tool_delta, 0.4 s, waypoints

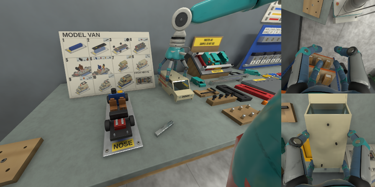R 153 168 447, 0 100 0, -86 0 51, 109, tips 0 -61 124, 61 0 124, 0 61 124, -61 0 124. L -392 12 -60, 0 100 0, 98 0 -19, 44, tips 0 29 123, 29 0 123, 0 -28 123, -29 0 123. Base. Head -41 32. Camera 251, 0 53 85, 100 0 0

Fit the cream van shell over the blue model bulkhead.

R553522426500500500486t500540496i441500487m500440486r560500487 L499500500500500500501t500500500i500500500m500499501r499500500 B500500500
